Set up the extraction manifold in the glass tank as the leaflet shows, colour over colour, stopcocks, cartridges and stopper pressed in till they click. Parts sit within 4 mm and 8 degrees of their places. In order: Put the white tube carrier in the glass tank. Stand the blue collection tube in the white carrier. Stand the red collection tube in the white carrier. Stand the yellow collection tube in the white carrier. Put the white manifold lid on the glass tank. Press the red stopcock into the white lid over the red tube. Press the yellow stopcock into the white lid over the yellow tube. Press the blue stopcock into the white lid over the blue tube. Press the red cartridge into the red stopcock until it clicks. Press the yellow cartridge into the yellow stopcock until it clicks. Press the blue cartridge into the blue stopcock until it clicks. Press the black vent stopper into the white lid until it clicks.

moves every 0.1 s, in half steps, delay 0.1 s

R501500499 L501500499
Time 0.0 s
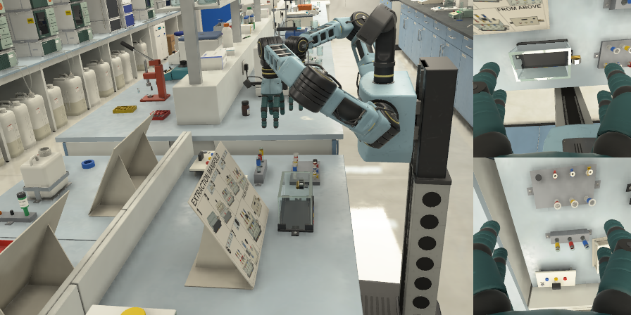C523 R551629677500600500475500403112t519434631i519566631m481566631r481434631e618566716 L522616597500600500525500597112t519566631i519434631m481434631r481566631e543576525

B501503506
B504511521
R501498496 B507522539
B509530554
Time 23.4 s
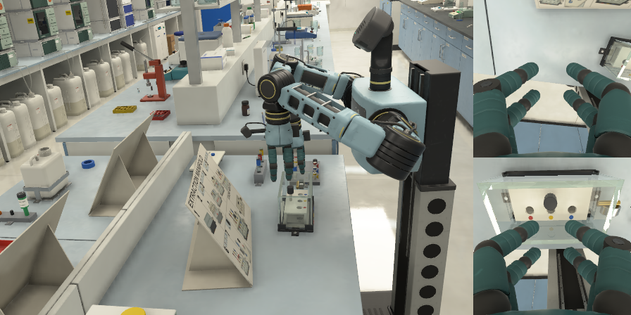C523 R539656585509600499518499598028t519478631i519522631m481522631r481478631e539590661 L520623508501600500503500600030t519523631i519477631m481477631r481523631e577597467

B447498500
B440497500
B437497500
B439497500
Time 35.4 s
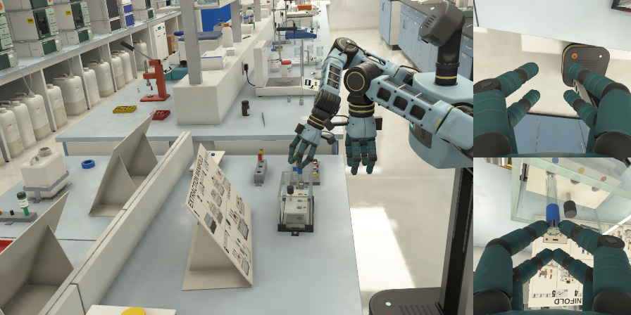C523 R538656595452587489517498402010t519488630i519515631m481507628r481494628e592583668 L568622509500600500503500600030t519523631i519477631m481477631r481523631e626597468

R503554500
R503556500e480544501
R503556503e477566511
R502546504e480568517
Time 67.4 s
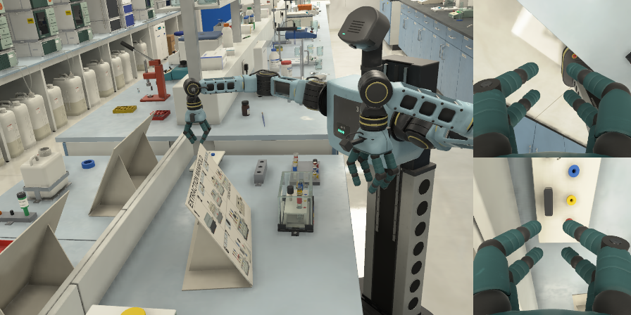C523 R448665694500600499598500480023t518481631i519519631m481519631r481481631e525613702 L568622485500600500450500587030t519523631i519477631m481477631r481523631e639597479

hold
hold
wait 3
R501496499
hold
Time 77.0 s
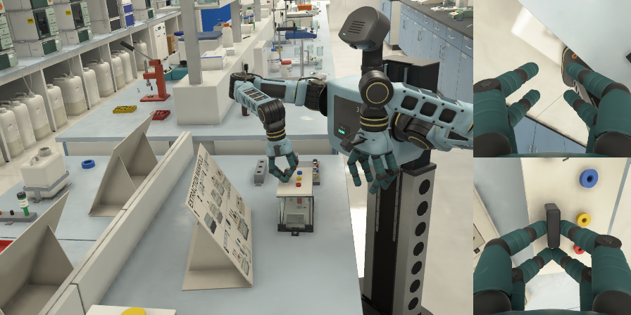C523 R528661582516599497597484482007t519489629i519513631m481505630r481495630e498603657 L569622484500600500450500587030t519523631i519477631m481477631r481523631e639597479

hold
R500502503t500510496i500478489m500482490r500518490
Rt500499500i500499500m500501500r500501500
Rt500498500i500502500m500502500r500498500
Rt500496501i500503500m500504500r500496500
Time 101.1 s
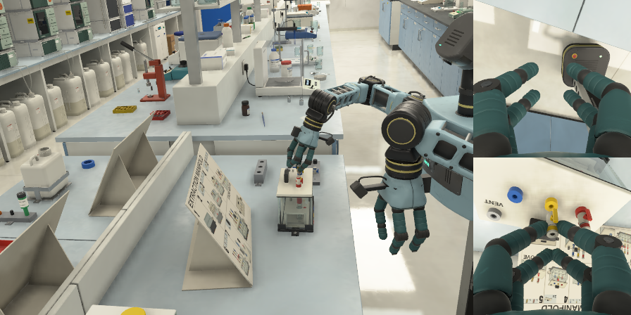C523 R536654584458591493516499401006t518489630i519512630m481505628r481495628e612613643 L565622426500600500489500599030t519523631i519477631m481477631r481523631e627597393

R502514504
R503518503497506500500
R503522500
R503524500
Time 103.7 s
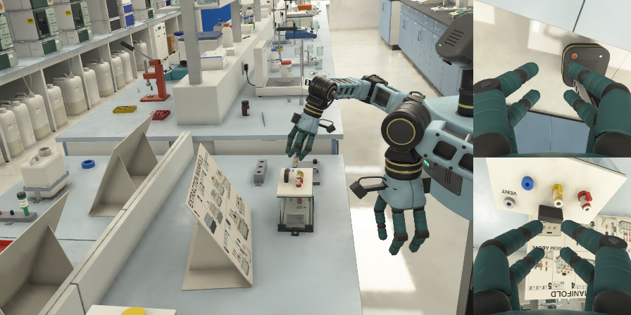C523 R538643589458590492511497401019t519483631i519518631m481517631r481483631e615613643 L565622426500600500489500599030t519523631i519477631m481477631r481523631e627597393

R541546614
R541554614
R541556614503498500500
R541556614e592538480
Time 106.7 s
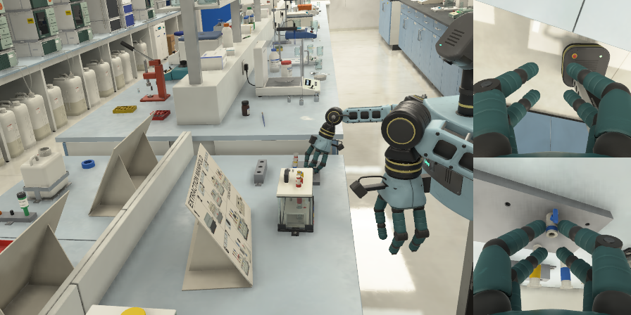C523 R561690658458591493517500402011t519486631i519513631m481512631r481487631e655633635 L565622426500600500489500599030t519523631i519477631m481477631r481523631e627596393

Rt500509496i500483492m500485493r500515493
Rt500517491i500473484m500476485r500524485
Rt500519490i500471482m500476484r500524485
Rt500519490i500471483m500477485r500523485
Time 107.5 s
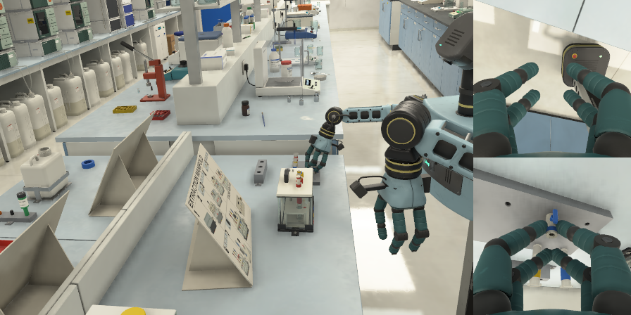C523 R561689658458591493517500402006t519488630i519511630m481505628r481494628e655633635 L565622426500600500489500599030t519523631i519477631m481477631r481523631e627596393

R488422462e500490503
R478420435e496492504
R471424413e485494508
R464430399e478490513
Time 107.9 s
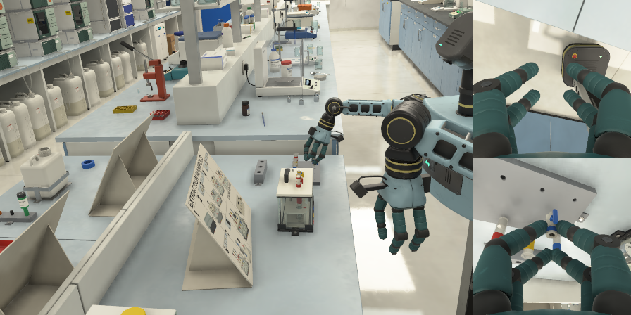C523 R559678653458591493517500401006t519489630i519511630m481505628r481495628e656631636 L565622426500600500489500599030t519523631i519477631m481477631r481523631e627596393

R462434392e468484518
R462434392e459486520
R462436389
R462436389
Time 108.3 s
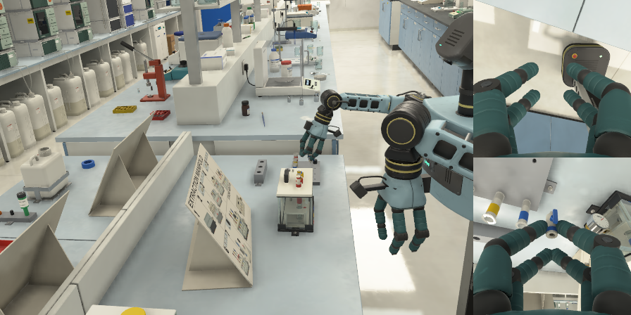C523 R553667636458591493517501401006t519489630i519511630m481505628r481495628e651629638 L565622426500600500489500599030t519523631i519477631m481477631r481523631e627596393

R462440389
R462448386
R459460384
R460476385
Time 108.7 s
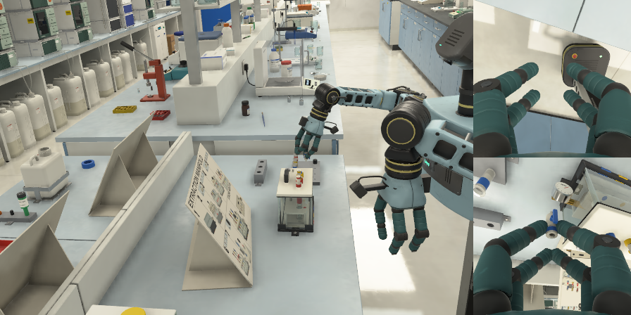C523 R546657618458591493517501401006t519489630i519511630m481505628r481495628e640625642 L565622426500600500489500599030t519523631i519477631m481477631r481523631e627596393

R462488392
R471494413
R479498436
R489498464
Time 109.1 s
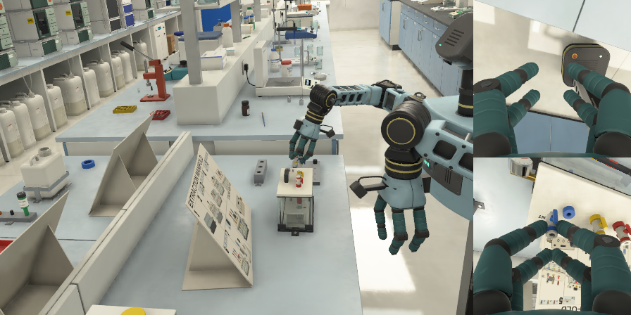C523 R540654599459591493517501401006t519489630i519511630m481505628r481495628e625618644 L565622426500600500489500599030t519523631i519477631m481477631r481523631e627596393

hold
hold
R503500500
hold
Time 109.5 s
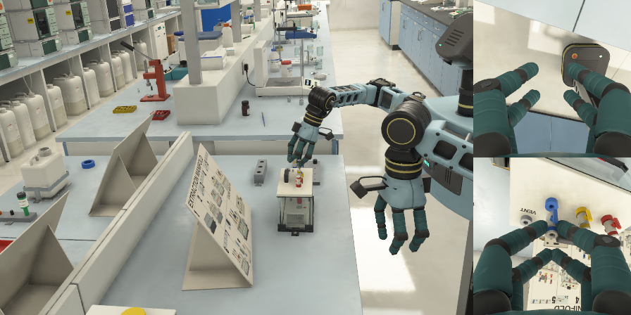C523 R538654595458591493517500401006t519489630i519511630m481505628r481495628e621616644 L565622426500600500489500599030t519523631i519477631m481477631r481523631e627596393

hold
R503506500499502501500
R504512501496504502500
R504520501
R503524503
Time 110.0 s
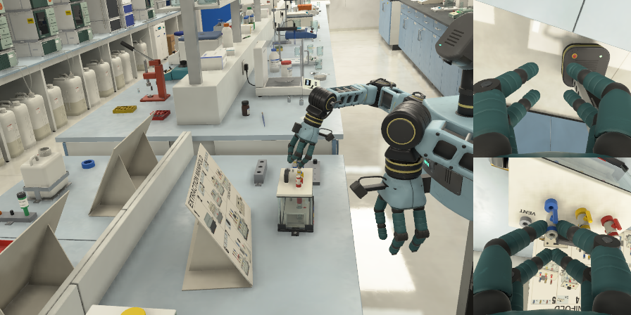C523 R538654595458590492517499401006t519489630i519511630m481505628r481495628e622617644 L565622426500600500489500599030t519523631i519477631m481477631r481523631e627596393

R501526501
R501524501
R503518500
hold
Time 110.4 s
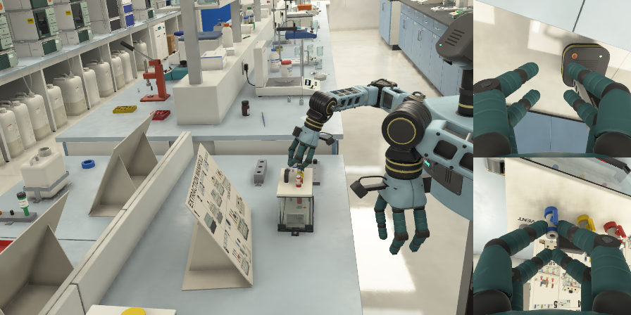C523 R538658595457590492516498401006t519489629i519511630m481505628r481495628e623617644 L565622426500600500489500599030t519523631i519477631m481477631r481523631e627596393

hold
R501514501
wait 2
R501506501
R501500501t500514494i500478488m500482490r500518490
R501498501t500505498i500492497m500494497r500506497
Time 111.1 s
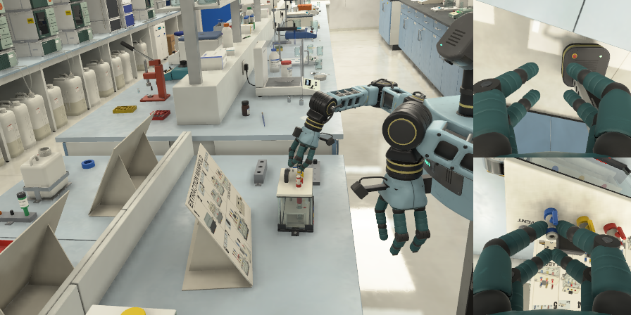C523 R538658595458590492516499401006t519489629i519511630m481505628r481494628e623617644 L565622426500600500489500599030t519523631i519477631m481477631r481523631e627596393

Rt500499500i500501500m500501500r500499500
Rt500497500i500503500m500503500r500497500
Rt500497500i500503500m500503500r500497500
hold
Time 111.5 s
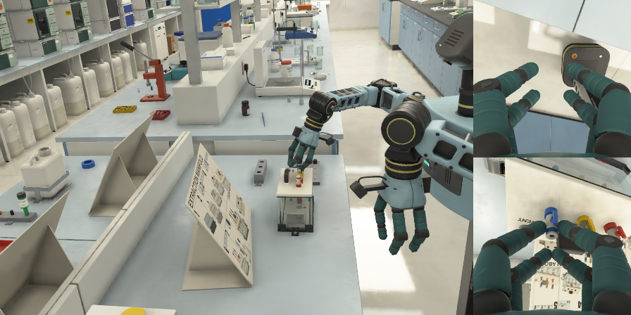C523 R538658595458590492516498401012t519486629i519514631m481507629r481492629e623617644 L565622426500600500489500599030t519523631i519477631m481477631r481523631e627596393

hold
Rt500500501i500502500m500506501r500495501
R501496499t500499501i500503500m500508502r500493502
R501478499t500498501r500493502
R501456501m500505502
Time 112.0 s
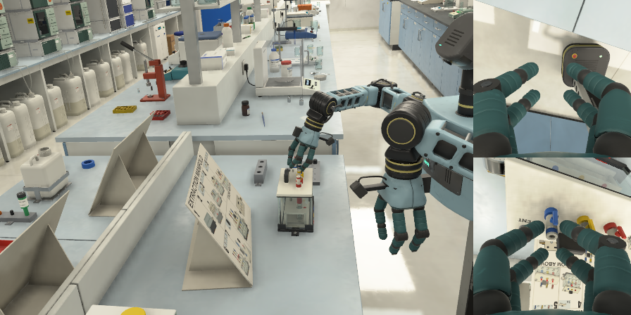C523 R538658595458590492516498401016t519484630i519517630m481514630r481486630e623617644 L565622426500600500489500599030t519523631i519477631m481477631r481523631e627596393

R503428503m500503501r500497501
R502410510t500496501i500504501m500505501r500495501
R503408532501502499500m500504500e487498499 Le500498500
R505420561503502497500t500497500
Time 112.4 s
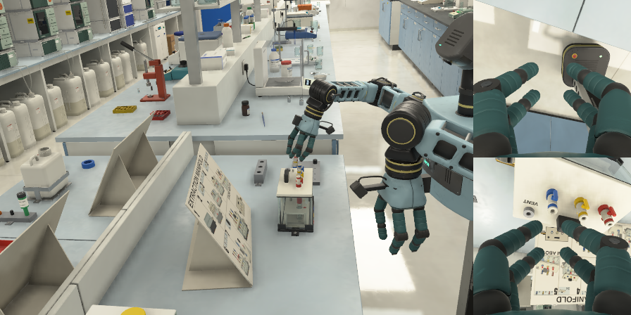C523 R538646596457590492516498401022t519481631i519519631m481518631r481481631e622616644 L565622426500600500489500599030t519523631i519477631m481477631r481523631e627596393

R509448593504502496500i500501500m500502500
R511480617502502494500r500499500
R512506628502502494500
R512524634502502494500
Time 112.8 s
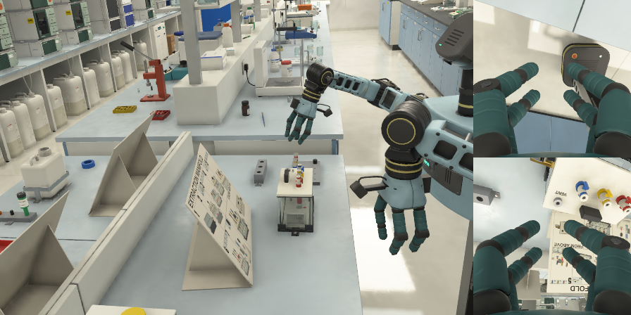C523 R539638611460591493515499401026t519479631i519521631m481521631r481479631e624618644 L565622426500600500489500599030t519523631i519477631m481477631r481523631e627596393

R512538631502504494500e538528496
R512550628502504494500
R512556625502504494500
R510560624504502493500
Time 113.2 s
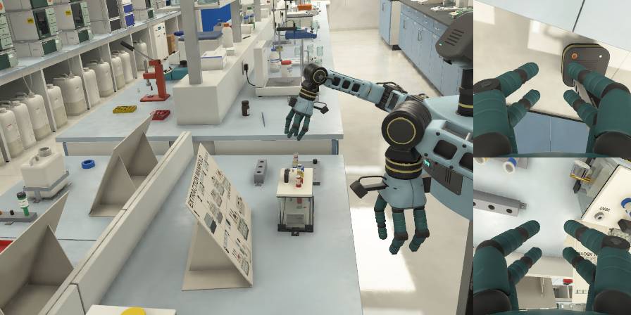C523 R541644632463593494513499401026t519479631i519521631m481521631r481479631e631622644 L565622426500600500489500599030t519523631i519477631m481477631r481523631e627596393

R512560623505502494500
R512560623505504494500
R513560624504504496500e497502500
R512560623502504494500e489500501
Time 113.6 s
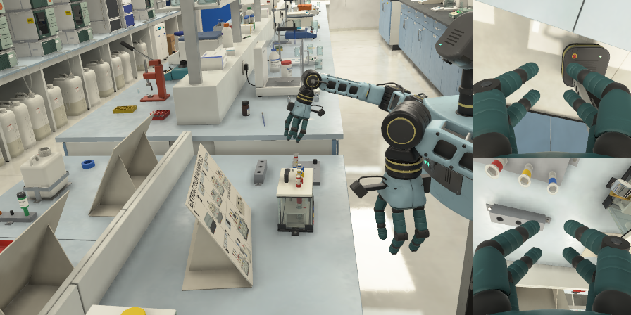C523 R542654653466594495512499401026t519479631i519521631m481521631r481479631e634623644 L565622426500600500489500599030t519523631i519477631m481477631r481523631e627596393

R511566614502504494500e483500501
R512576598
R508582566
R508584536504502498500
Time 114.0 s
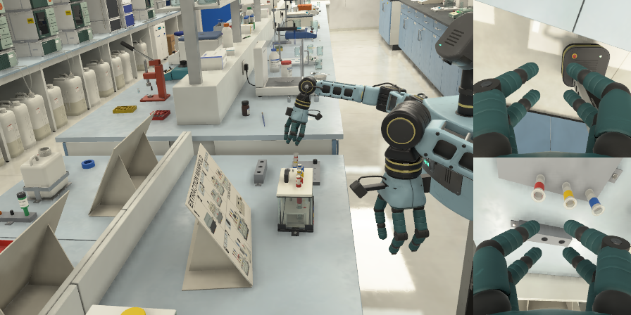C523 R544665671469595495511498401026t519479631i519521631m481521631r481479631e631622644 L565622426500600500489500599030t519523631i519477631m481477631r481523631e627596393

R507574514
R504560504
R503546500
R503536500
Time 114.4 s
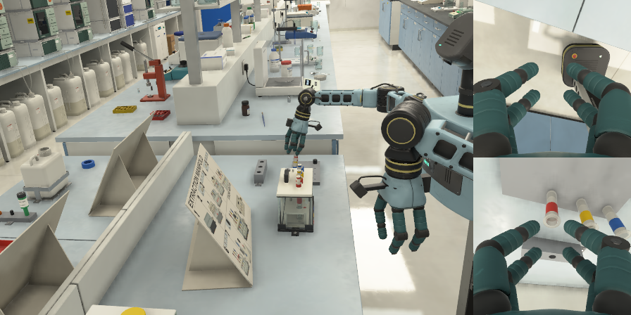C523 R544677674469595496510500401026t519479631i519521631m481521631r481479631e631622644 L565622426500600500489500599030t519523631i519477631m481477631r481523631e627596393

R503524500
hold
hold
hold
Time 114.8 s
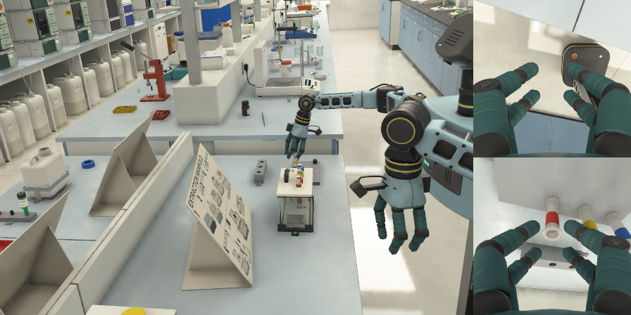C523 R544681674469595497510500401026t519479631i519521631m481521631r481479631e630622644 L565622426500600500489500599030t519523631i519477631m481477631r481523631e627596393

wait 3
R501498499
hold
hold
R501498496
R501496496t500504500i500495500m500495500r500506500
hold
Rt500504500i500495500m500494500r500506500
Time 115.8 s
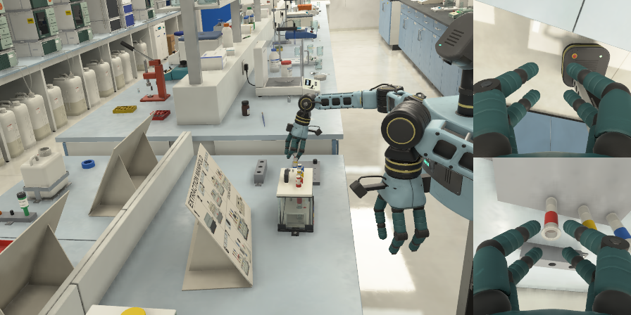C523 R544681674469595497510500401022t519481631i519519631m481519631r481481631e630622644 L565622426500600500489500599030t519523631i519477631m481477631r481523631e627596393

R501498499t500504500i500495500m500494500r500506500
Rt500504500i500495500m500494500r500506500
Rt500504500i500495500m500495500
Rt500503499i500494498m500494498r500506498
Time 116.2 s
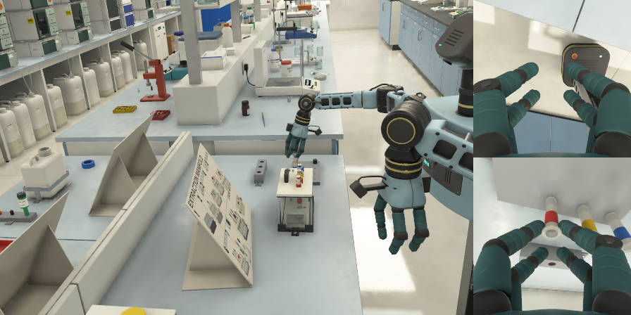C523 R544681674469595497510500401013t519485631i519514631m481512631r481488631e630622644 L565622426500600500489500599030t519523631i519477631m481477631r481523631e627596393

Rt500512494i500480490m500481490r500519490
Rt500521489i500468480m500471481r500529481
Rt500523487i500465477m500471479r500529479
hold
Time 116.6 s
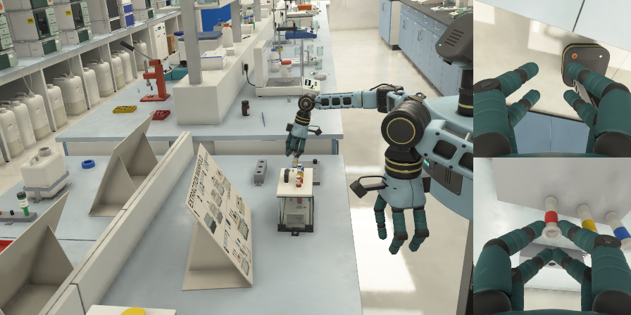C523 R544681674469595497510500401009t519487630i519512631m481505628r481495628e630622644 L565622426500600500489500599030t519523631i519477631m481477631r481523631e627596393

hold
R501494499t500522489i500465477
R503476500
R501452499
R502424494e500504500
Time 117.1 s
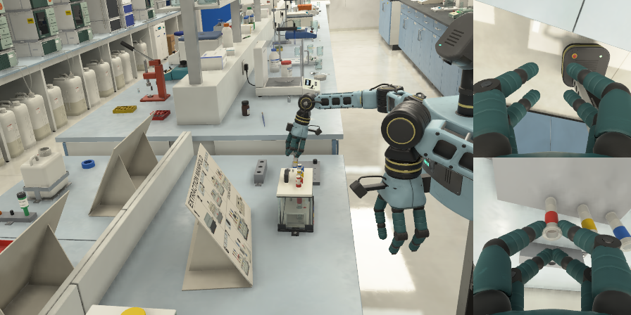C523 R544680673469595497510500401008t519488630i519512631m481505628r481495628e630622644 L565622426500600500489500599030t519523631i519477631m481477631r481523631e627596393

R500404484
R498394460500498500500
R496398432
R493406406500496500500
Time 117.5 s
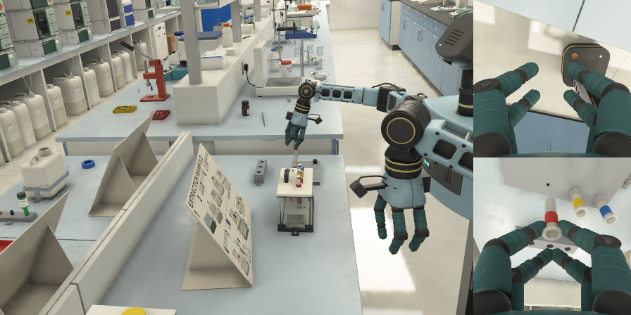C523 R544666671469595497510500401008t519488630i519512631m481505628r481495628e631622644 L565622426500600500489500599030t519523631i519477631m481477631r481523631e627596393

R490414390
R490418382499496499500e486498501
R490420379499496499500
R490422376499494499500
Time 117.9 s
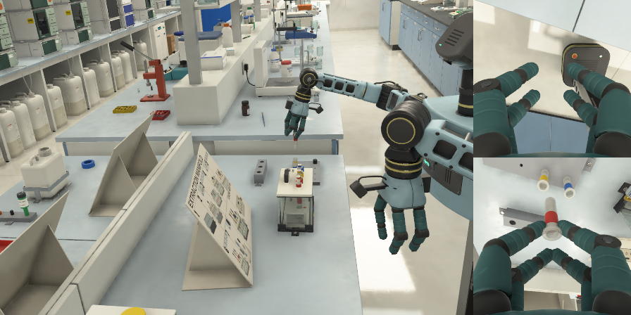C523 R542651655469595497512501401008t519488630i519512631m481505628r481495628e631621644 L565622426500600500489500599030t519523631i519477631m481477631r481523631e627596393

R489428373
R488438369497494500500
R489446365
R489460362497494500500
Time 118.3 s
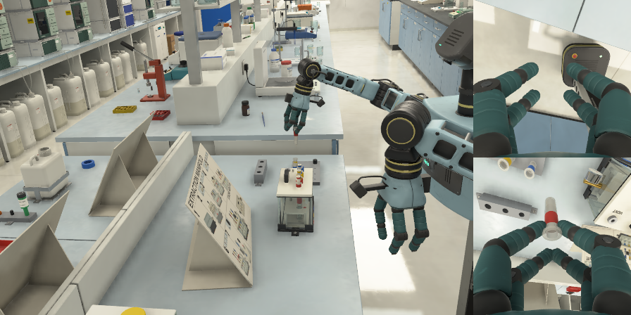C523 R540639634469595497514501401008t519488630i519512631m481505628r481495628e626618644 L565622426500600500489500599030t519523631i519477631m481477631r481523631e627596393

R488472359
R488486356499494499500
R487498355
R487508355499494499500
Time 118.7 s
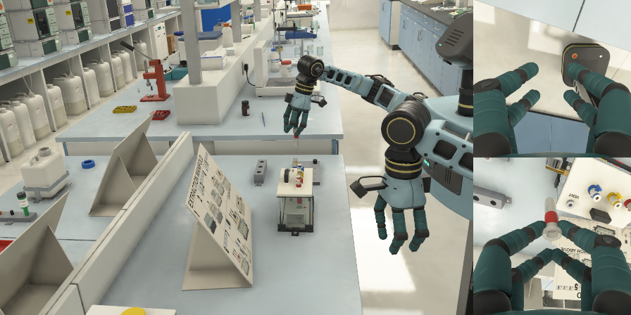C523 R538634612469595496517501401008t519488630i519512631m481505628r481495628e617613644 L565622426500600500489500599030t519523631i519477631m481477631r481523631e627596393

R488516356
R490518360497494500500e422462471
R491520369e424462468
R493516393e437464468
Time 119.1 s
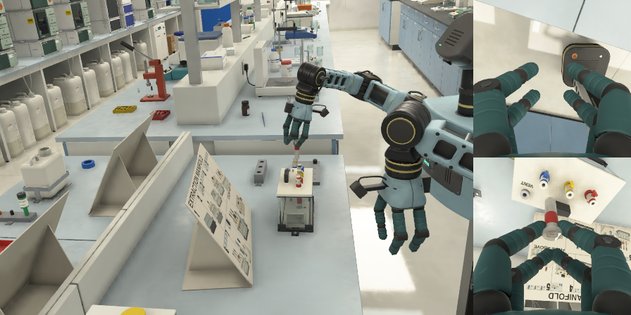C523 R535636588470595495519501402008t519488630i519512631m481505628r481495628e605607640 L565622426500600500489500599030t519523631i519477631m481477631r481523631e627596393

R495512421
R500506455497498500500
R500502479
hold
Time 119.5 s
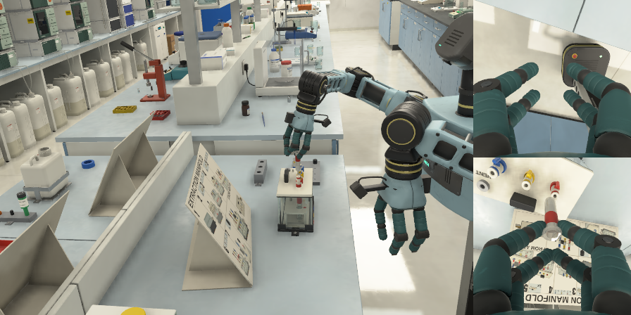C523 R534638573470595495520501402008t519488630i519512631m481505628r481495628e596602636 L565622426500600500489500599030t519523631i519477631m481477631r481523631e627596393

hold
Rt500521490i500465476
hold
hold
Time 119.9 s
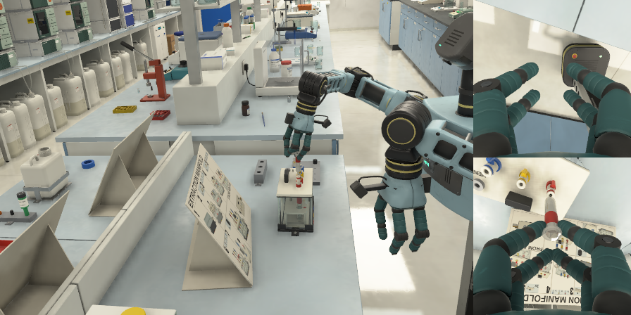C523 R534638572470595494521500402008t519488630i519512631m481505628r481495628e595602635 L565622426500600500489500599030t519523631i519477631m481477631r481523631e627596393

hold
R503500503
hold
hold
hold
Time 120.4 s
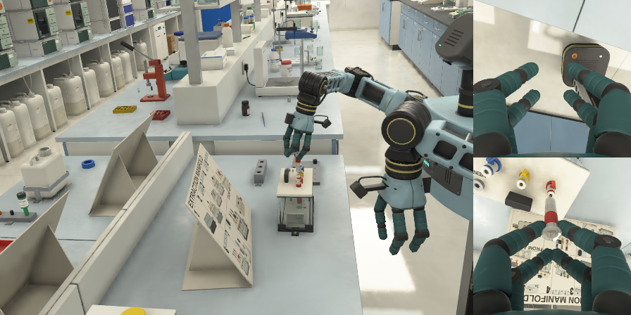C523 R534638572470595494521500402008t519487630i519512631m481505628r481495628e595602635 L565622426500600500489500599030t519523631i519477631m481477631r481523631e627596393

R501504501497500500500
R503510503494500500500
R503516503
R503520503
R501522501
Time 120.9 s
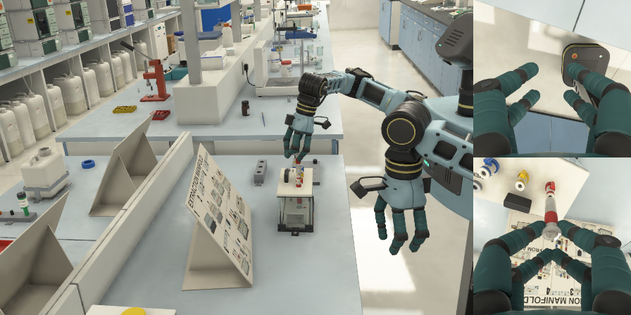C523 R534640572470595492521498402008t519487630i519512631m481505628r481495628e596603636 L565622426500600500489500599030t519523631i519477631m481477631r481523631e627596393

R501526501
hold
hold
hold
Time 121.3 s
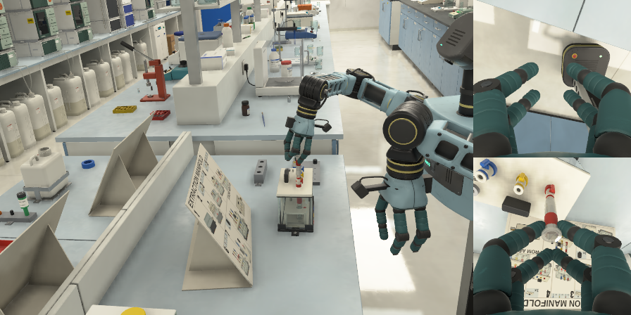C523 R534642572470595491521498402008t518487630i519511630m481505628r481495628e597604637 L565622426500600500489500599030t519523631i519477631m481477631r481523631e627596393

hold
hold
R500504500
R500498500t500517492i500473484m500478486r500522486
Rt500506498i500490496m500492496r500508496
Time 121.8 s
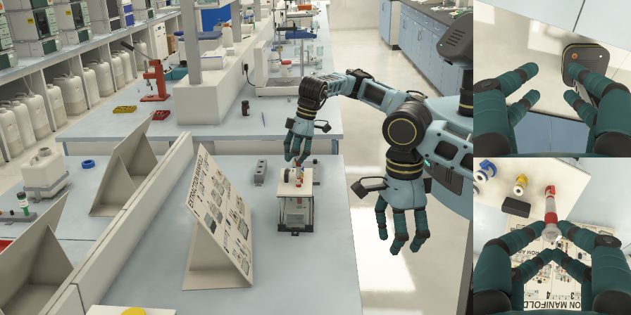C523 R534642572470595491521498402008t518487630i519512630m481505628r481495628e597604636 L565622426500600500489500599030t519523631i519477631m481477631r481523631e627596393

Rt500499500i500501500m500501500r500499500
Rt500497500i500503500m500503500r500497500
Rt500495500i500504500m500505500r500495500
Rt500491500i500508500m500511501r500488501
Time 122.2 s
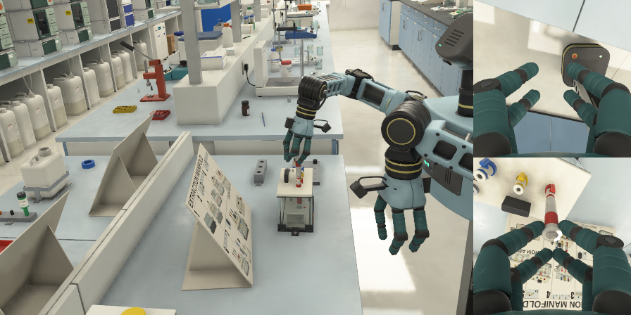C523 R534642572470595491521498402014t518485630i519515631m481508629r481493629e597604636 L565622426500600500489500599030t519523631i519477631m481477631r481523631e627596393

Rt500492501m500512502r500488502
Rt500497501m500510502r500490502
R501494501r500494501
R501478501
